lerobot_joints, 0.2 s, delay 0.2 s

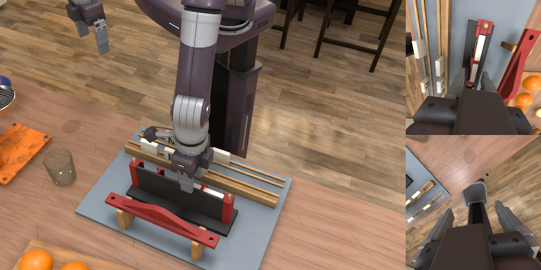R joints -29 17 11 119 0 33 29, 349 -28 258, 0 0 -100, 0 -100 0, 94. L joints 36 33 34 85 0 28 79, 387 426 135, 0 0 -100, 91 42 0, 38. Torso joints 906. Base. Camera 738 855 892, -45 -50 -74, -76 66 1
{"right_j1.pos": -29.0, "right_j2.pos": 17.4, "right_j3.pos": 10.9, "right_j4.pos": 118.8, "right_j5.pos": 0.0, "right_j6.pos": 32.9, "right_j7.pos": 29.0, "right_grip.pos": 100, "left_j1.pos": 35.9, "left_j2.pos": 32.5, "left_j3.pos": 33.9, "left_j4.pos": 85.4, "left_j5.pos": 0.1, "left_j6.pos": 28.3, "left_j7.pos": 78.6, "left_grip.pos": 40, "t1.pos": 906.5, "forward.pos": 0.0, "left.pos": 0.0, "turn_left.pos": 0.0}

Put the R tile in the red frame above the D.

{"right_j1.pos": -28.9, "right_j2.pos": 17.3, "right_j3.pos": 10.9, "right_j4.pos": 118.9, "right_j5.pos": 0.0, "right_j6.pos": 32.9, "right_j7.pos": 28.9, "right_grip.pos": 100, "left_j1.pos": 30.8, "left_j2.pos": 24.0, "left_j3.pos": 38.1, "left_j4.pos": 95.4, "left_j5.pos": 0.0, "left_j6.pos": 22.6, "left_j7.pos": 83.8, "left_grip.pos": 40, "t1.pos": 906.4, "forward.pos": 0.1, "left.pos": 0.0, "turn_left.pos": 0.0}
